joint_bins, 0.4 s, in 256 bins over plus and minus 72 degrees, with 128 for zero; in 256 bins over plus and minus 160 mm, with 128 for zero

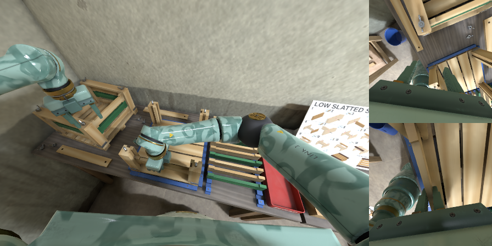R joints 72 -7 -99 89 -143 101 -13, 313 110 912, -1 0 -100, 99 -17 -1, 12. L joints 93 74 -87 111 127 -112 -65, 409 382 1082, 0 0 -100, 66 -75 0, 66. Torso joints 401. Base. Camera 122 4 1433, 64 3 -77, 5 -100 0

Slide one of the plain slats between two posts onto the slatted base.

120 127 123 119 125 119 128 0 128 128 128 128 128 128 128 153 128 128 128 128
